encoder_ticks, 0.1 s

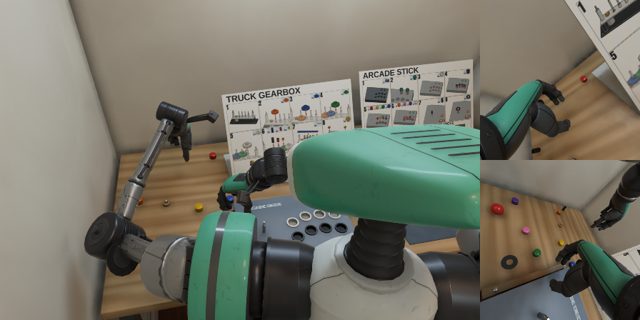R joints 104 -1 -99 94 -108 50 -138, 379 239 90, 0 -1 -100, 47 88 -1, 40, tips 15 19 124, 24 74 125, 6 74 125, -10 40 66, -22 39 59. L joints 47 57 -21 94 47 -82 27, 579 417 123, -2 0 -100, -97 -25 1, 40, tips 15 -19 124, 24 -74 126, 6 -75 126, -10 -40 66, -21 -39 59. Torso joints 240. Base. Camera -260 134 789, 77 11 -63, 12 -99 -2
3234,2032,918,3114,823,2623,480,40,15,19,124,24,74,125,6,74,125,-10,40,66,-22,39,59,2588,2700,1814,3116,2588,1116,2359,40,15,-19,124,24,-74,126,6,-75,126,-10,-40,66,-21,-39,59,240,0,0,2048

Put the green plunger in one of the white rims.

3139,1945,955,3028,756,2651,440,40,15,19,124,24,74,125,6,75,125,-10,40,65,-21,39,59,2576,2704,1818,3120,2585,1128,2364,40,15,-20,124,24,-74,125,6,-75,125,-10,-40,66,-21,-39,59,240,0,0,2048
